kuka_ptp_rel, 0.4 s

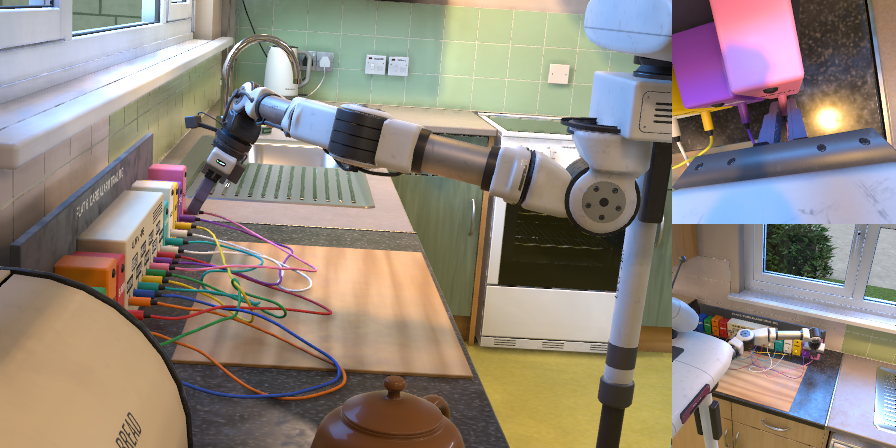R joints 7 99 96 59 104 79 -68, 869 -397 63, 46 -1 -89, 0 -100 1, 10. Torso joints 631. Base. Camera 680 1415 456, -4 -97 -22, -100 3 7

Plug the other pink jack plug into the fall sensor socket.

PTP_REL {A1 -0.09, A2 0.05, A3 0.11, A4 0.28, A5 0.22, A6 0.02, A7 -0.65}
GRIP(25.5)
SET_base({forward -0.3, left 0.1, turn_left -0.01})
